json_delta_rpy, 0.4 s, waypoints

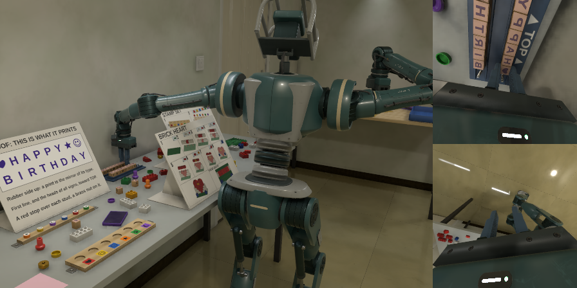R 339 -301 344, 1 1 -100, -88 -48 -1, 31. L 22 727 34, -1 0 -100, 5 100 0, 19. Base. Camera -1436 -426 633, 87 41 -27, 43 -90 2

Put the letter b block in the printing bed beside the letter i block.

{"right": {"position": {"x": -0.3, "y": 0.3, "z": 0.2}}, "left": {"position": {"x": -0.9, "y": -0.4, "z": -2.0}, "grip": 0.28}}
